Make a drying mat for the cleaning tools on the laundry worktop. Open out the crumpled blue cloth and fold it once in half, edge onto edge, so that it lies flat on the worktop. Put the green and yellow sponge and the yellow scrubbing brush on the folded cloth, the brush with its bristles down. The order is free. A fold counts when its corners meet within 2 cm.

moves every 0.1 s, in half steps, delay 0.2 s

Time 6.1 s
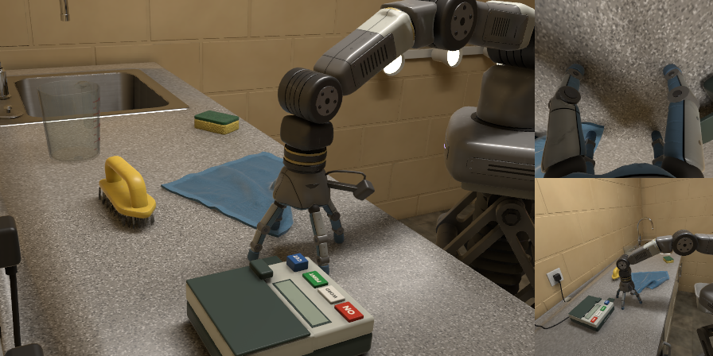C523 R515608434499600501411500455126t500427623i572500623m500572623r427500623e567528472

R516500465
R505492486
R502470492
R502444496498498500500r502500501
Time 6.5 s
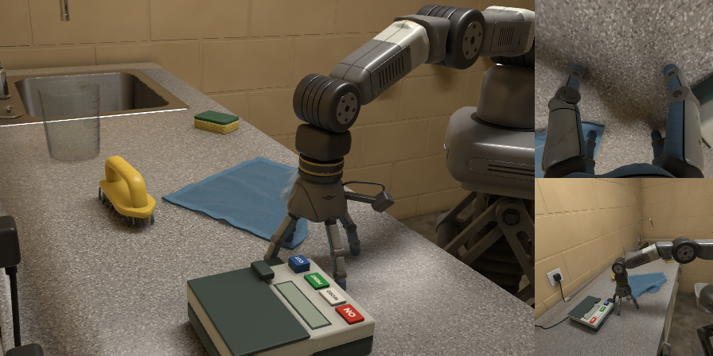C523 R519608426500600501410500456126t500427623i572500623m500572624r430500624e570534468

R500430506m500502499r497500499
R497426520r496500499
R492430542m500501500
R487438563
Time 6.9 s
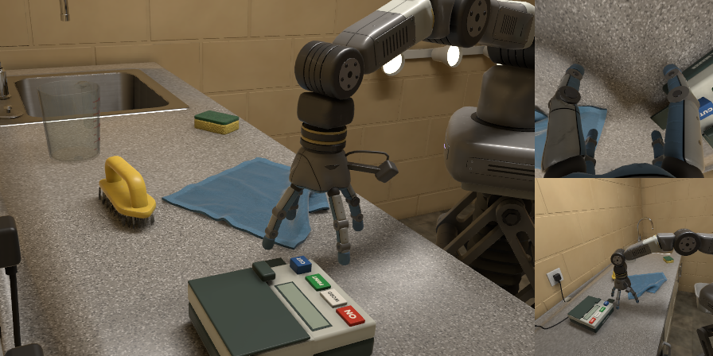C523 R519596427500600500411500455126t500427623i572500623m500573623r430500624e571527469

R483446577m500499500
R484452583m500499500
R484454583
R486454583
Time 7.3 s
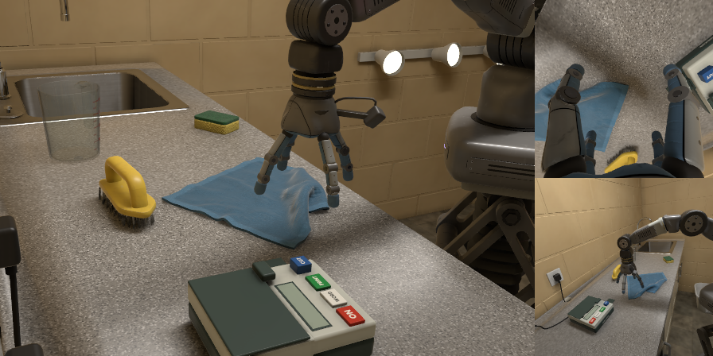C523 R515581444500600499411499455126t500427623i572500623m500572623r427500623e571507480

R486454583
R485458577
R492474544
R499492512
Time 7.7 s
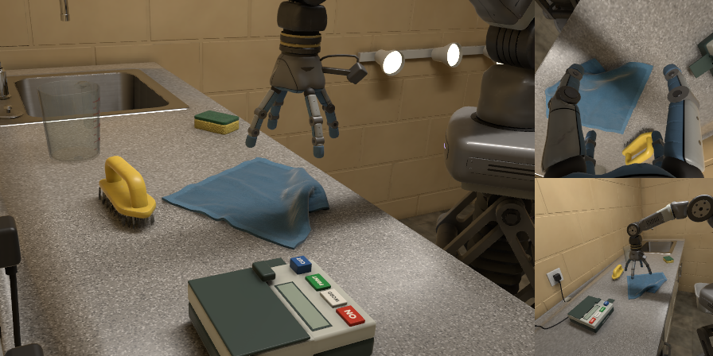C523 R511571463500600499411499455126t500427623i572500623m500573623r427500623e572498490

hold
hold
hold
hold
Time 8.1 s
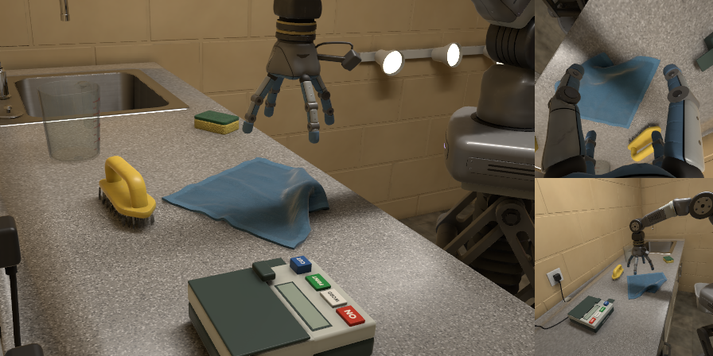C523 R510570464500600500411500455126t500427623i572500623m500573623r427500623e572497491

R504502496
hold
hold
hold
R530518501500510500500
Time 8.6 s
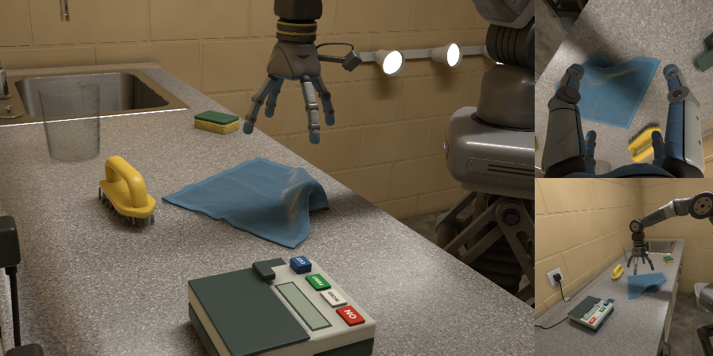C523 R510570464500600500411500455126t500427623i572500623m500573623r427500623e572497491

R556536505500520500500
R564540505500526500500
R560538505500530500500
R556536505500532500500
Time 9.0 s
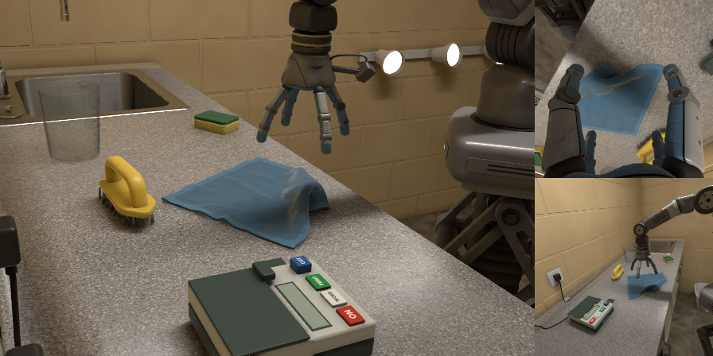C523 R518575466500600500407500464126t500427623i572500623m500573623r427500623e576493492

R554536506500532500500
R554536506500532500500
R554536504500532498500
R548540504500534498500
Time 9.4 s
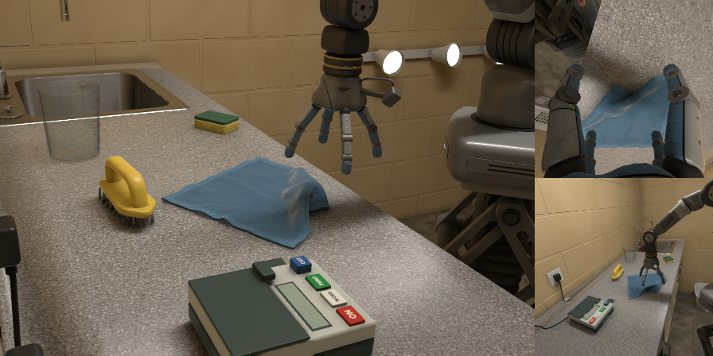C523 R532584468499600500400499491126t500427623i572500623m500573623r427500623e583487493

R542546502500534500500
R532548501500532500500
R526550501500530500500
R518554499500526500500
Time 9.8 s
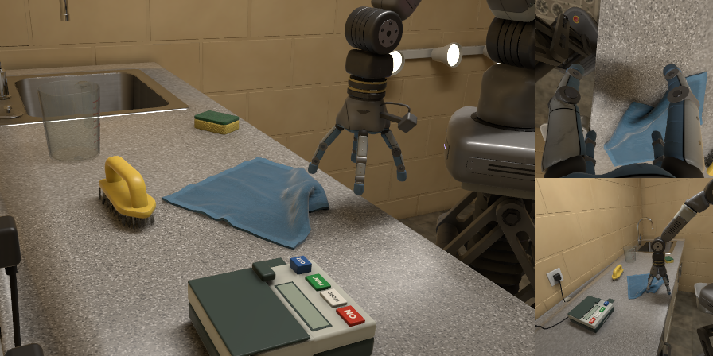C523 R541593469500600500401500517126t500427623i572500623m500573623r428500623e583487491

R514552499500520500500
R508532498500510500500
R504512498
R502502498
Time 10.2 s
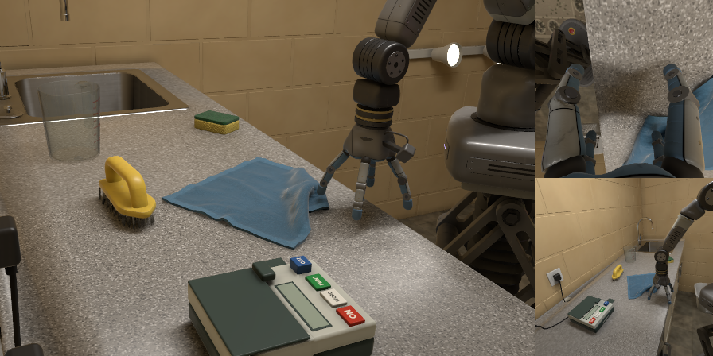C523 R544603470500600500405500532126t500427623i572500623m500573623r428500623e580491489

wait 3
R502500496
hold
hold
R500502496
R500506496
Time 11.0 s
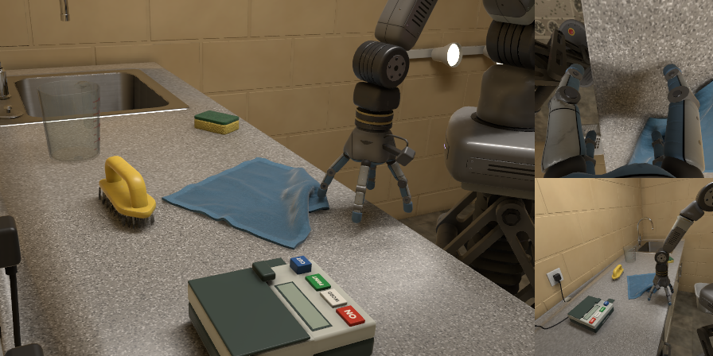C523 R544603470500600500405500531126t500427623i572500623m500573623r428500623e580491489

R502508496
R502510496
R500512496
R500512496
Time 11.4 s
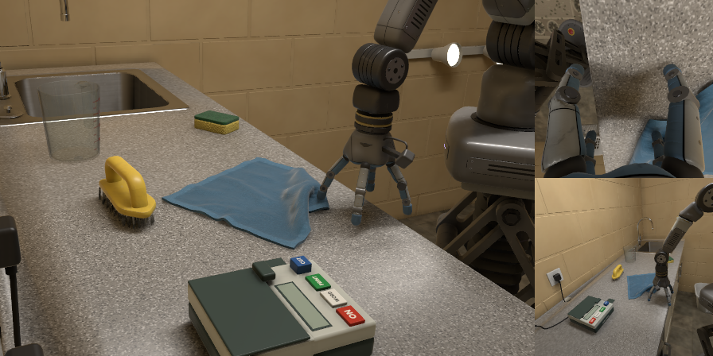C523 R544605470500600500405500531126t500427623i572500623m500573623r428500623e579492488

R500510498
R500510498
R502512496
R502512496
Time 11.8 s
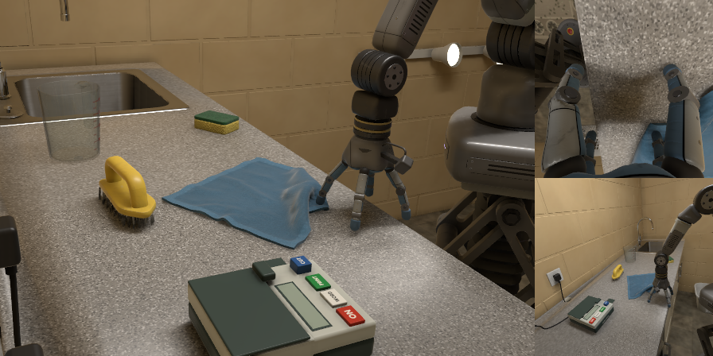C523 R543607470500600500405500531126t500427623i572500623m500573623r428500623e578493488

R502500498
hold
Rm500498501
hold
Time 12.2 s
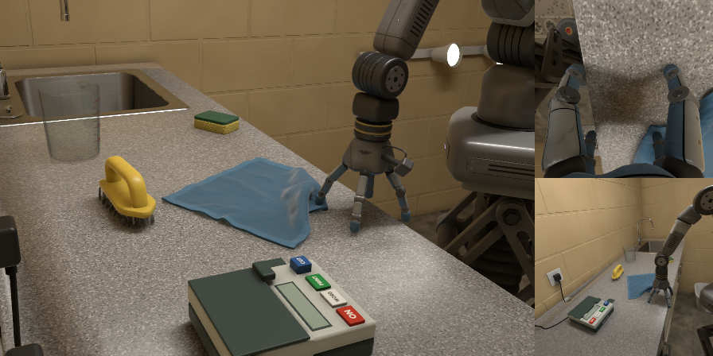C523 R543607470499600500405499531126t500427623i572500623m500574622r428500623e578493487

Rm500498501
R502502496
hold
R512504501
R524504509m500497502
R537504514
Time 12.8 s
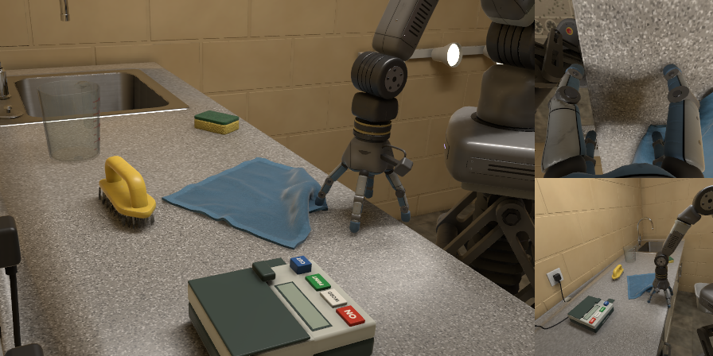C523 R544608470499600500405499531126t500427623i572500623m500574622r428500623e578493487

R545504516
R549504518m500494502
R549504520
R551504522m500493503
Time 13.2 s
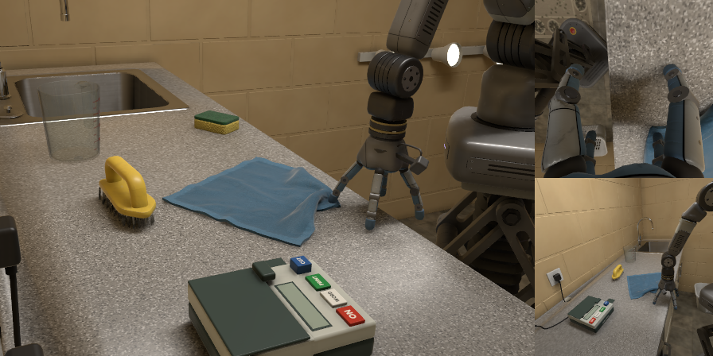C523 R551608473499600500405499531126t500427623i572500623m500576622r428500623e580491488

R551504520m500493503
R537504512m500492503
hold
Rm500491503
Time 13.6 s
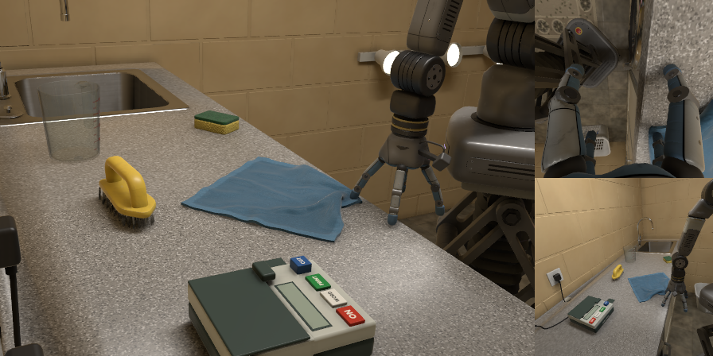C523 R561608478498600500405498531126t500427623i572500623m500575622r428500623e584487490

R504504498
Rm500491503
R506490498
R504472498
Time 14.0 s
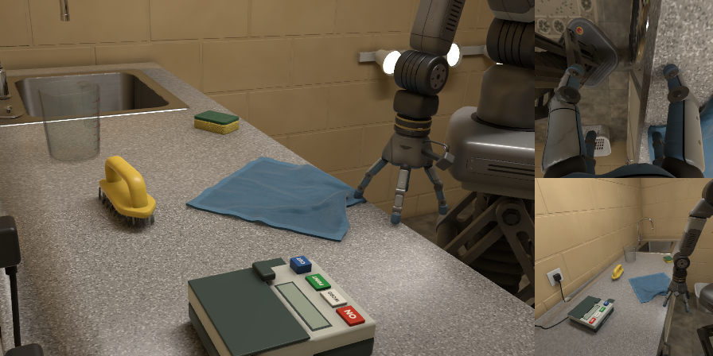C523 R562608479498600500405498531126t500427623i572500623m500574623r428500623e585487490

R500450496
R496428494m500503499
R477422485m500506498
R453426476
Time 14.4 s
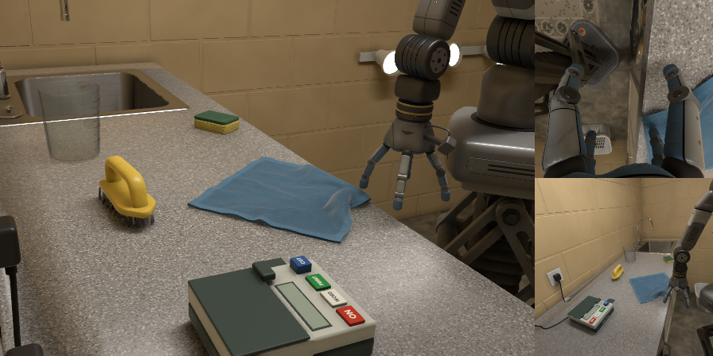C523 R561597479499600500405499531126t500427623i572500623m500567625r428500623e592481495

R433438469
R420446464
R416450464
R416452464
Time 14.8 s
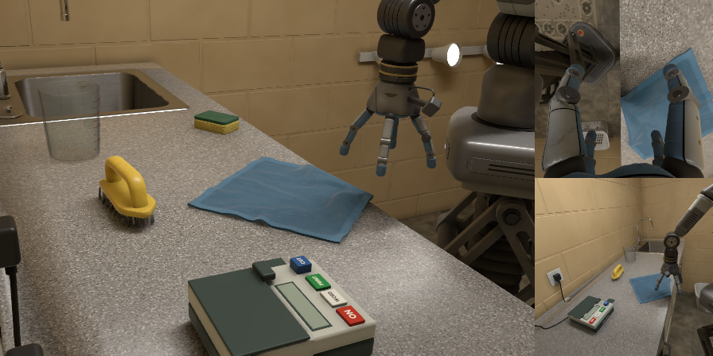C523 R547582472500600500405500531126t500427623i572500623m500572623r428500623e593480497

R418452464
R418452464
R443466473
R477488487
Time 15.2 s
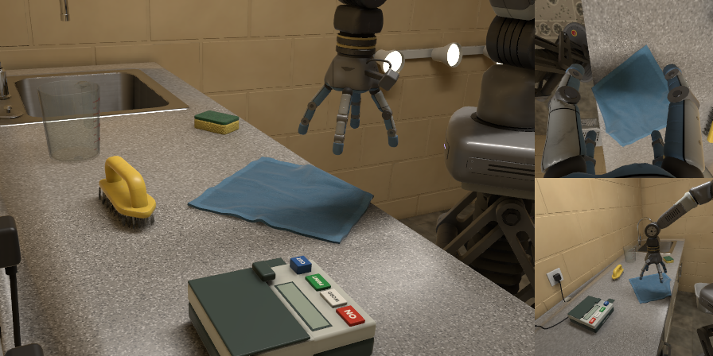C523 R529571465500600500405500531126t500427623i572500623m500572623r428500623e584486493

hold
hold
R473524517
R444550537
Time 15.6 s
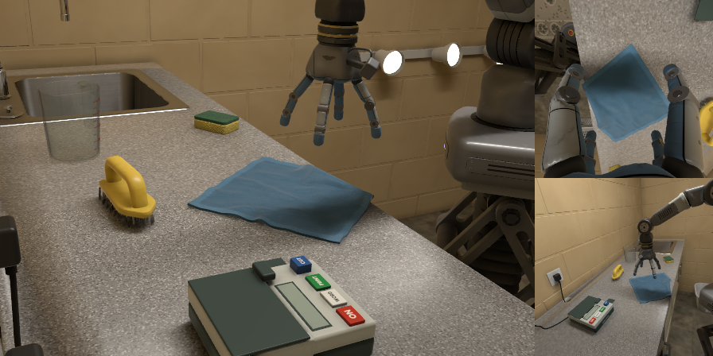C523 R526570464500600500405500531126t500427623i572500623m500572623r428500623e583487492

R434560545
R436560545
R442560543
R446562541
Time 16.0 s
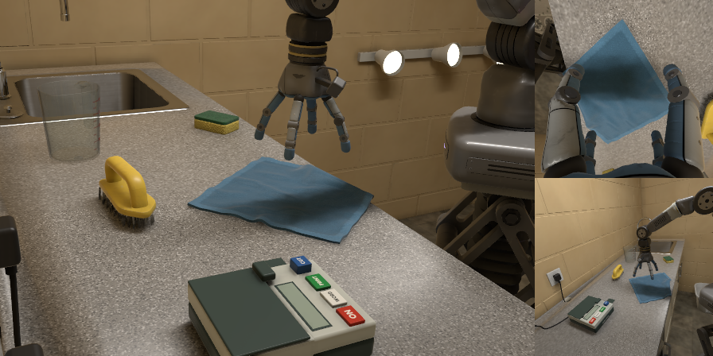C523 R512582473500600500405500531126t500427623i572500623m500572623r428500623e572496494

R455568532
R467572522
R479572513
R488568507
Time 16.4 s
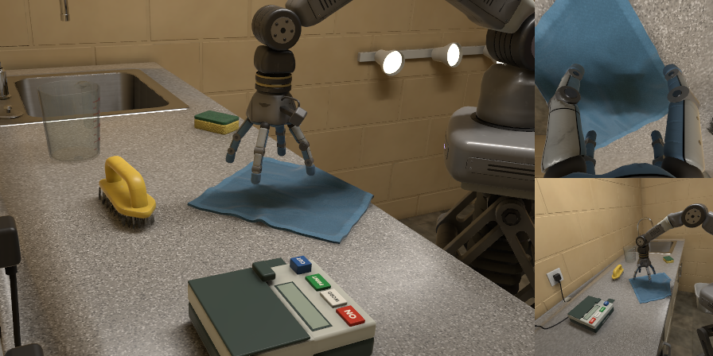C523 R502597481500600500405500531126t500427623i572500623m500572623r428500623e562509496

R496542502
hold
hold
hold
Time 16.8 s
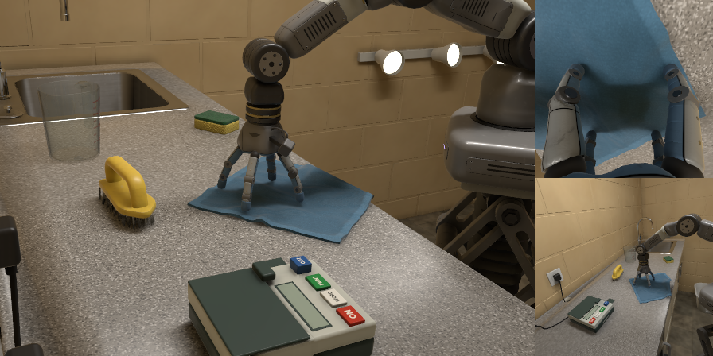C523 R500606482500600500405500531126t500427623i572500623m500572623r428500623e559515496

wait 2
R504502498
R504508498
R502510498
R502510498
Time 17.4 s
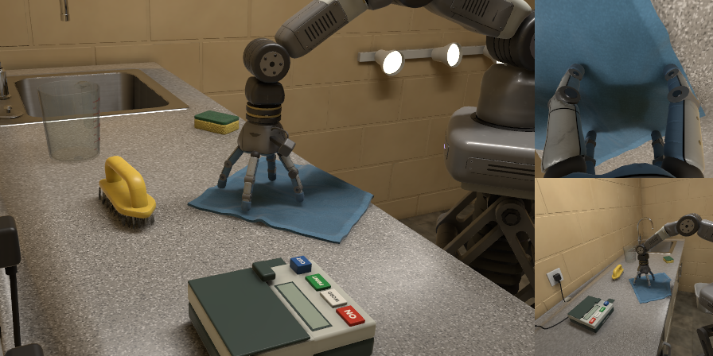C523 R500606482500600500405500531126t500427623i572500623m500572623r428500623e559515496

R502512498
R502512498
R502500498m500501500
hold
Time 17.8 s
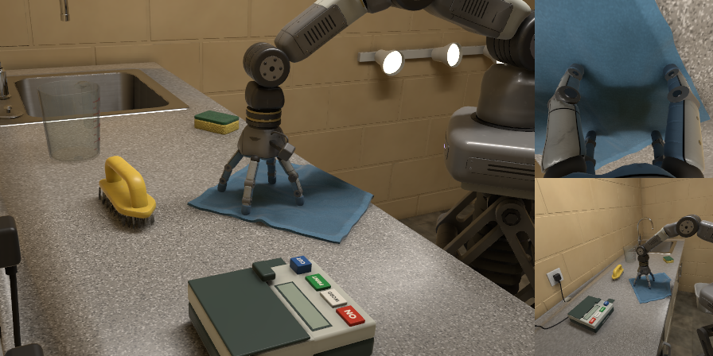C523 R500608482500600500405500531126t500427623i573500623m500572623r427500623e558517496

hold
R504502498
Rt500501501
hold
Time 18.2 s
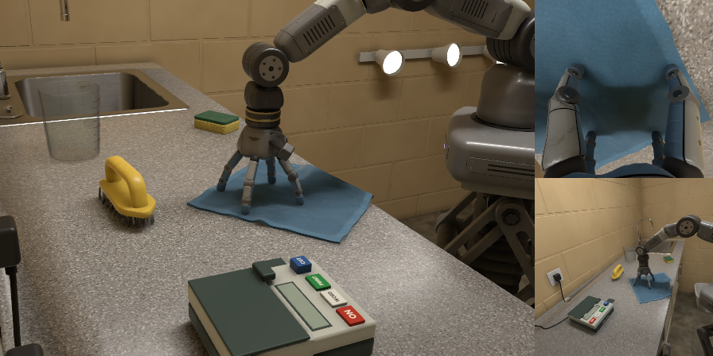C523 R500608482500600500405500531126t500427623i573500623m500573623r427500623e558516496

R504502498t500501500
R514504503r501500500
R529506511t500501500
R543508516
R549506520m500499500
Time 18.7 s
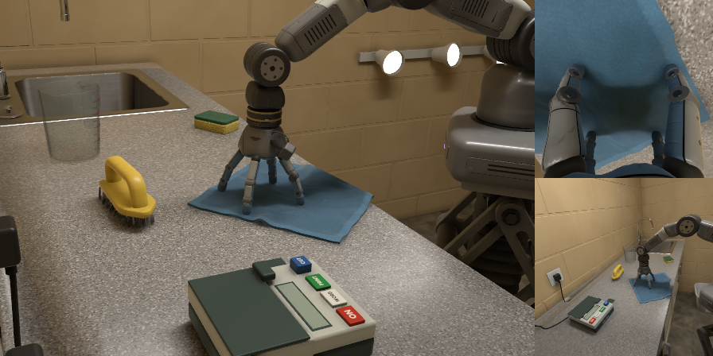C523 R501608483500600500405500531126t500427623i573500623m500573623r427500623e560513497

R551506520
R551506520
R553506522
R553506522
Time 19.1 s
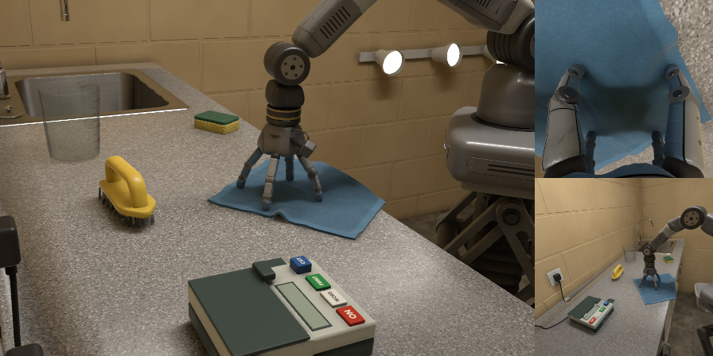C523 R510608487500600500405500531126t500427623i573500623m500573623r427500623e562507498

R551506522
R549506520
R535506512t500502501
R516506503
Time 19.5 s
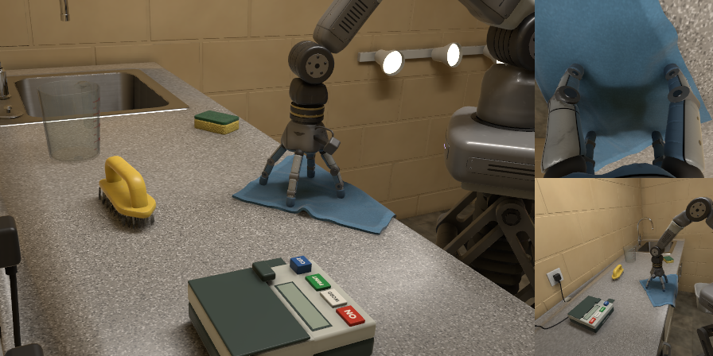C523 R521608493500600500405500531126t500427623i573500623m500573623r427500623e567498501

Ri499500501
hold
Rr501500501
Rm500499501
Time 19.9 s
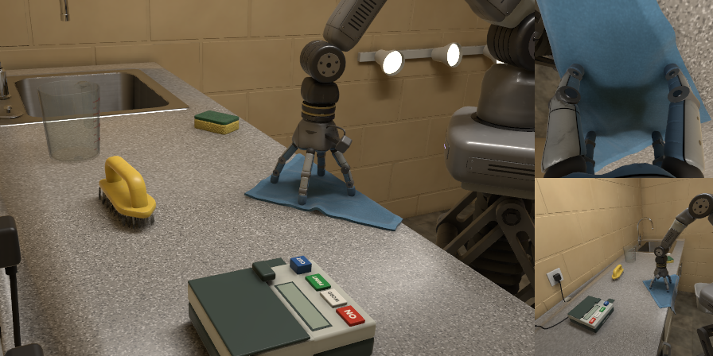C523 R524608494500600500405500531126t500427623i573500623m500573623r427500623e568498502

R490506490
R471506479i498500500
R459506472
R459506472m500499500
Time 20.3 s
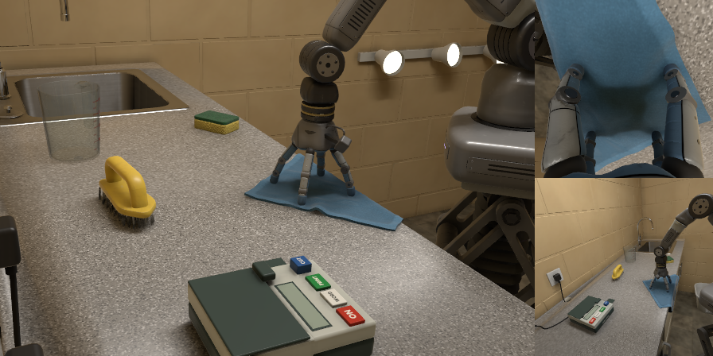C523 R522608493500600500405500531126t500427623i573500624m500573623r426500623e567499501

R459506472502490500500r503500501
R457506472502476500500m500499500
R457506472500468502500i501500500r503500501
R459506472500466502500t500503501
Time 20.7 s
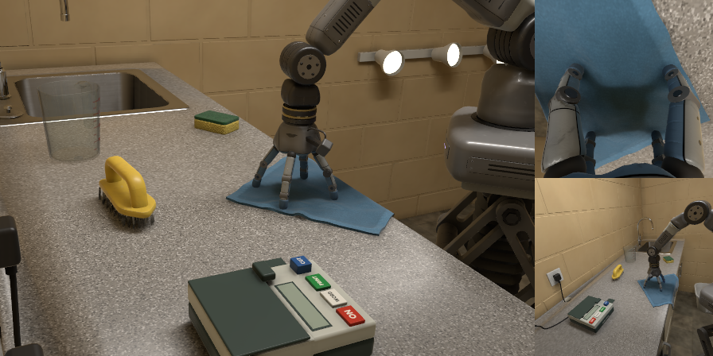C523 R514608488501600500404500529126t500427623i572500623m500572623r426500623e564504499

R459506472500466502500
R459506472500466502500
R459506472500466500500
R459506472500464500500i499500500
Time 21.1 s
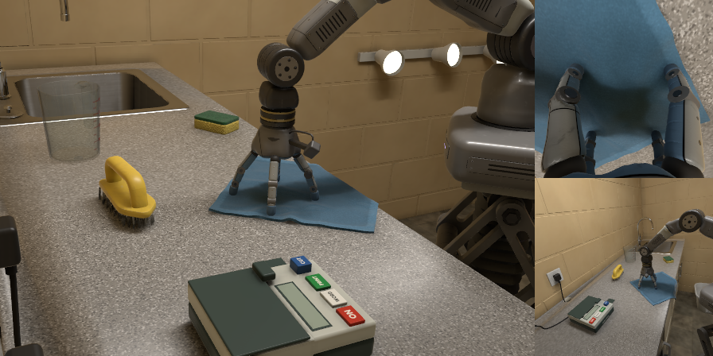C523 R505608483500600500400500504126t500427623i573500623m500572623r427500623e560512496

R459506472500464502500
R461506474500466504500t500503501
R475506481500478504500
R494506490500490502500
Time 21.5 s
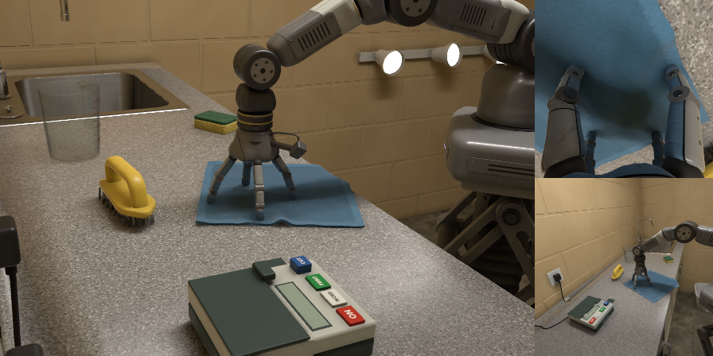C523 R495608477500600500402500478126t500427623i573500623m500572623r427500623e557524494

hold
Rt500504502m500501500
R502506498
R502490498
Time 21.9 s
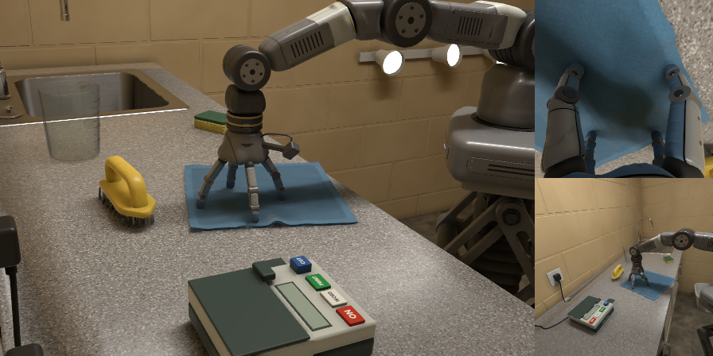C523 R492608475500600500405500468126t500427623i573500623m500573623r428500623e556531493

R502470498500498502500
R504458498500486502500t500501500r500500499
R506452498500472500500t500498499r499500499
R506452502502464500500
R506452508502462500500t500498499
